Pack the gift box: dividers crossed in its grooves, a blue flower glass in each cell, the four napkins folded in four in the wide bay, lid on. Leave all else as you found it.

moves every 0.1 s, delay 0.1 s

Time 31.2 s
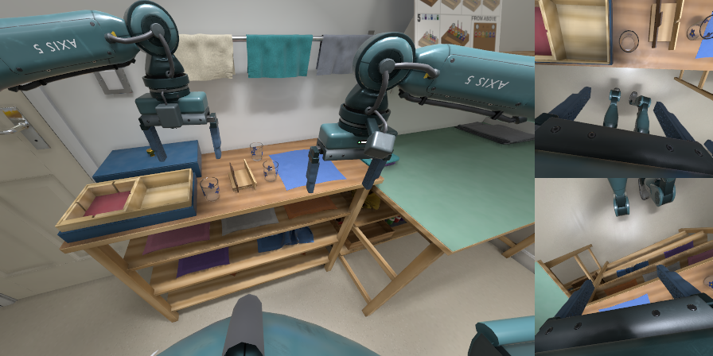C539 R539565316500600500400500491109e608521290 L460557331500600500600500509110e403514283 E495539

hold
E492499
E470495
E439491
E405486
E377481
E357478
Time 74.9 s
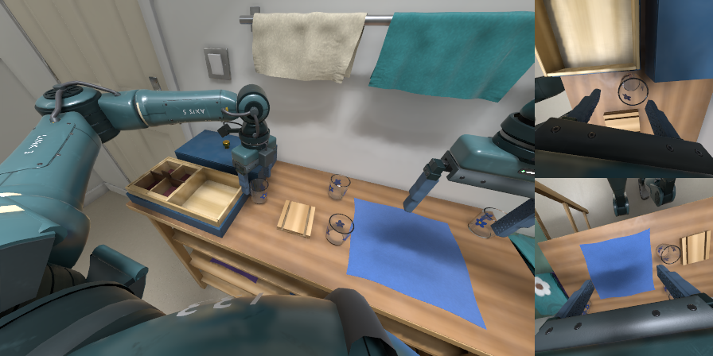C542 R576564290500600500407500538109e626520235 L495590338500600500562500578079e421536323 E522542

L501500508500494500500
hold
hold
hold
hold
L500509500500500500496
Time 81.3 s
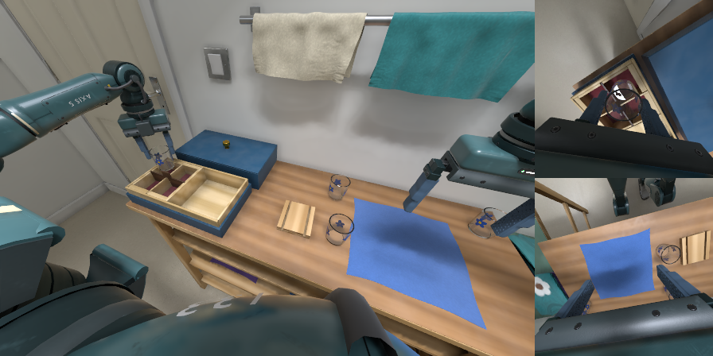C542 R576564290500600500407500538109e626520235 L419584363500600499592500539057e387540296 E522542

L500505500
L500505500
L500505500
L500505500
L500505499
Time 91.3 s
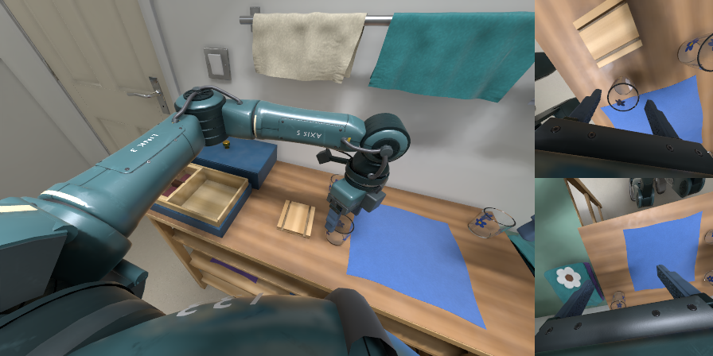C542 R615565277500600500407500538109e634531207 L546594308500600500585500553076e473538326 E522542

L500512500e502507500
Le501502500
hold
hold
L500500500500500500495
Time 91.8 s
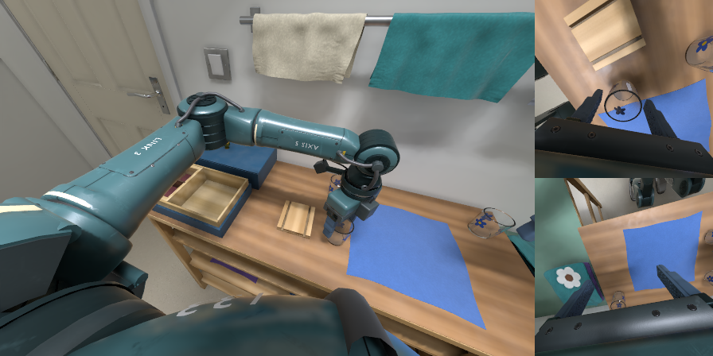C542 R615565277500600500407500538109e634531207 L546600308500600500585500553072e473540326 E522542

hold
L500500500500500500495
hold
L500500500500500500495
hold
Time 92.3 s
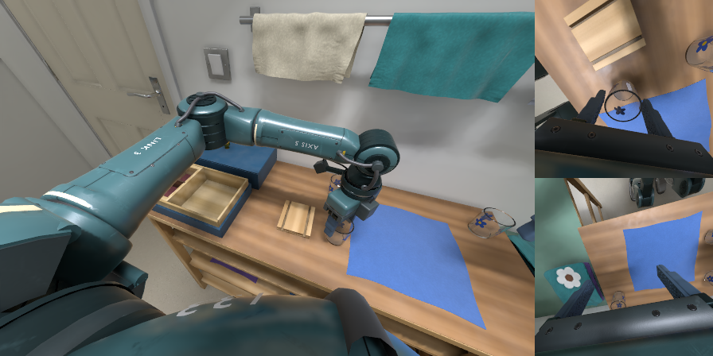C542 R615565277500600500407500538109e634531207 L546600308500600500585500553063e473540326 E522542

L500500500500500500495
hold
hold
hold
L500491500500500500495
L500482500
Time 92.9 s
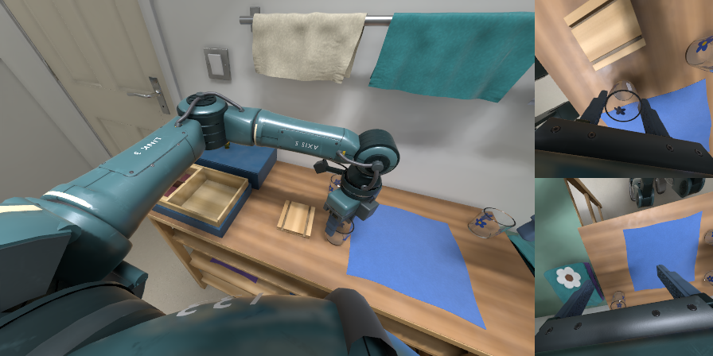C542 R615565277500600500407500538109e634531207 L546600308500600500585500553056e473540326 E522542

L499477501
L497477501
L493476502
L489477503
L485477504
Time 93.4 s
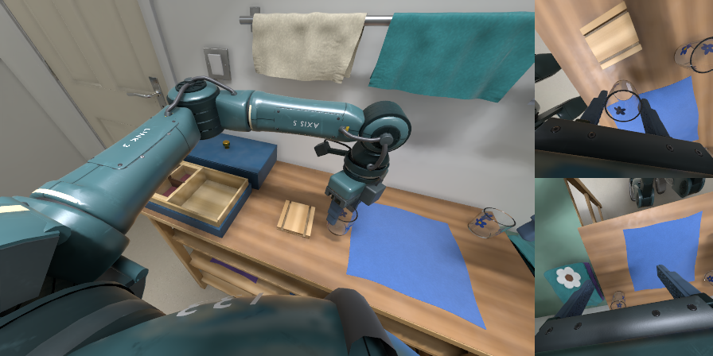C542 R615565277500600500407500538109e634531207 L544587309500600500585500553056e471534326 E522542

L483478505
L480480506500497500500
L476485506500495500500
L472491508500492501500
L469495509499488501500
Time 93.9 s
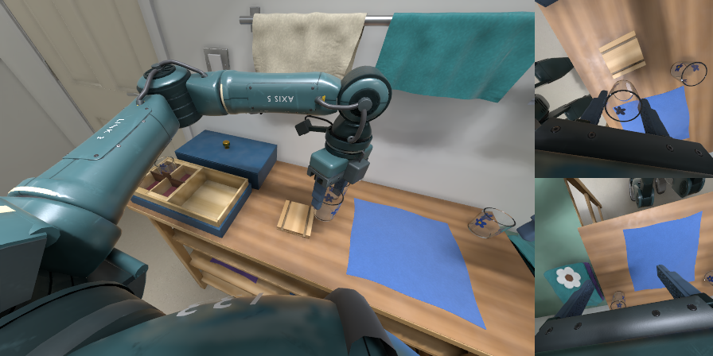C542 R615565277500600500407500538109e634531207 L533577312500600501582499557056e461529328 E522542

L468498510499486500500
L467499510500486500500
L466499510500486500500
L465498510500486500500
L464498510500486501500
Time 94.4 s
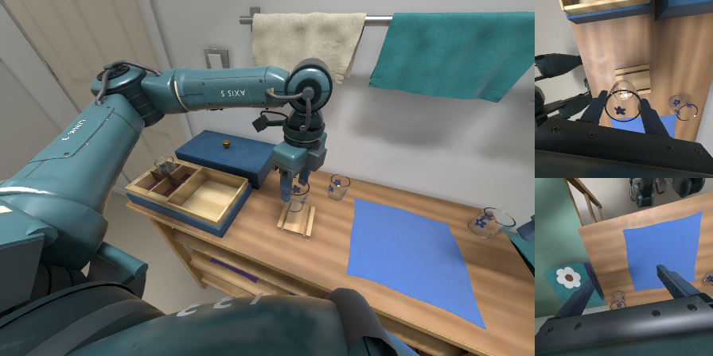C542 R615565277500600500407500538109e634531207 L515576317500600500565500576056e443529328 E522542

L464499510500486501500
L464499510500485500500
L463498510500485500500
L462498510500485500500e463500485
L463498511500485501500
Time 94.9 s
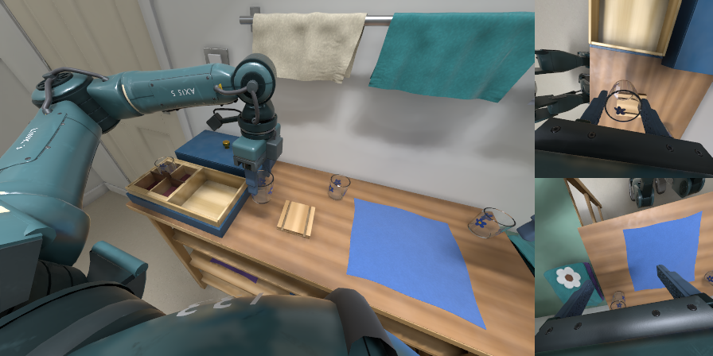C542 R615565277500600500407500538109e634531207 L496576323500600500542500591056e423531323 E522542

L463498511500485501500
L462499511500485500500
L462499511500485500500
L462498511500485500500
L463498510500485501500
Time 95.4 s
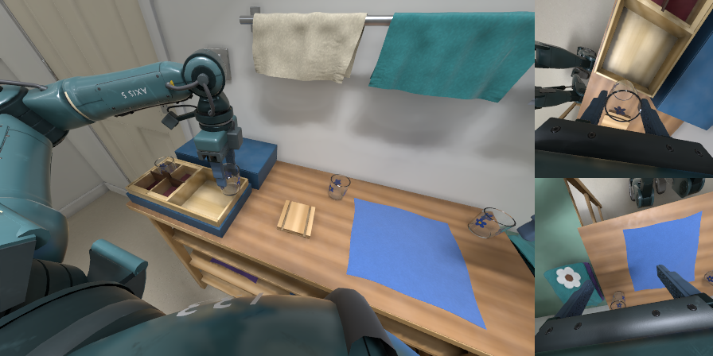C542 R615565277500600500407500538109e634531207 L476575328500600500515500599056e405533314 E522542

L464498510500485500500
L464499510500485500500
L464499510500485500500
L464498511500485501500
L464498510500486501500
